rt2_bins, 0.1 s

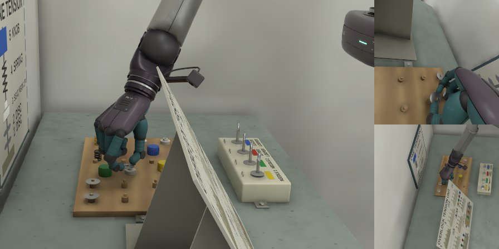R 575 132 36, 0 0 -100, 57 82 0, 11, tips 18 28 107, 18 63 108, 7 44 68, -10 41 61, -21 40 55. Base. Camera 511 1062 423, -4 -95 -30, -100 3 5

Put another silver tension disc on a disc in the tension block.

0 114 123 135 128 128 128 233 128 128 128 128 128 128 128 128 128 128 128 128 128 128 128 128 128 128
